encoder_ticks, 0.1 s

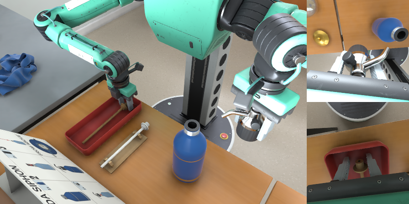R joints 75 27 -95 121 76 -87 92, 397 -43 18, -6 0 -100, -5 100 1, 40. L joints 139 79 -118 119 107 -104 26, 429 433 296, 0 1 -100, -22 -97 -1, 51. Torso joints 528. Camera 814 512 722, -50 -49 -71, -67 74 -3
2901,2356,969,3429,2910,1062,3099,40,3629,2952,710,3397,3265,860,2345,51,528

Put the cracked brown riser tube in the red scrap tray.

2911,2355,979,3434,2925,1054,3102,40,3630,2953,710,3397,3265,860,2345,42,529
